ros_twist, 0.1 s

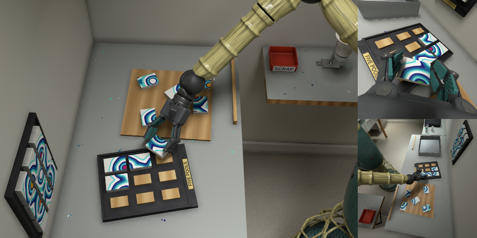R 812 140 90, 16 77 -62, 97 -23 -3, 74. Base. Camera 375 908 1384, 26 -55 -80, -90 -44 1

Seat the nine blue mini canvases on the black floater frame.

twist: {linear: {x: -0.106, y: 0.109, z: -0.016}, angular: {x: -0.03, y: 0.00, z: 1.45}}
gripper: {position: 0.066}
cmd_vel: {linear: {x: 0.000, y: 0.000}, angular: {z: 0.00}}
